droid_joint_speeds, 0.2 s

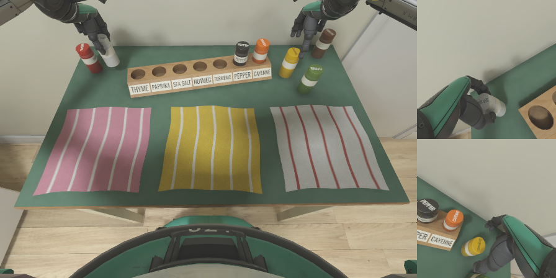R joints 80 52 -75 86 -125 62 -137, 637 -268 119, 0 0 -100, 100 -7 0, 83, tips 15 -2 124, 24 96 126, 7 95 125, -10 41 66, -22 39 60. L joints 75 54 -69 83 54 -61 40, 644 318 110, 1 0 -100, -99 -14 -1, 37, tips 15 -20 124, 23 -71 125, 6 -72 125, -10 -41 58, -21 -39 53. Torso joints 248. Base. Head 0 55. Camera 122 0 481, 47 0 -88, 0 -100 0

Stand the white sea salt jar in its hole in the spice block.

[-0.07, -0.02, -0.03, -0.04, -0.05, -0.08, 0.02, 0.14, 0.000, 0.000, 0.000, 0.000, 0.000, 0.000, 0.000, 0.000, 0.000, 0.000, 0.000, 0.000, 0.000, 0.000, 0.000, 0.22, -0.03, -0.06, 0.18, 0.07, -0.21, 0.01, 0.77, 0.000, -0.020, -0.005, 0.000, 0.013, -0.001, 0.001, 0.013, -0.001, 0.001, -0.003, -0.007, 0.000, 0.000, 0.000, 0.004, 0.000, 0.000, 0.00, 0.00, 0.00]
